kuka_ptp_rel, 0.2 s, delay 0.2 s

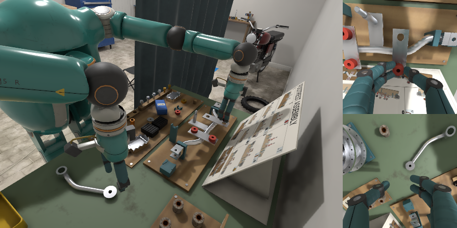R joints 106 56 -91 89 104 -78 -102, 521 -173 968, 0 1 -100, -90 44 1, 43, tips 0 -31 146, 12 29 146, -12 29 147. L joints 88 42 -57 45 78 -95 -70, 637 268 950, 1 -1 -100, 0 100 -1, 15, tips 0 15 145, 12 -17 146, -12 -17 147. Torso joints 471. Base. Camera 747 -351 1346, -40 71 -57, 83 54 9

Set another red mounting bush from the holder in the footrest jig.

R: PTP_REL {A1 0.04, A2 -0.11, A3 -0.01, A4 -0.05, A5 0.00, A6 -0.04, A7 0.07}
R: GRIP(43.1)
L: PTP_REL {A1 -0.23, A2 -0.44, A3 -0.04, A4 -0.76, A5 -0.17, A6 0.50, A7 -0.42}
L: GRIP(0.3)
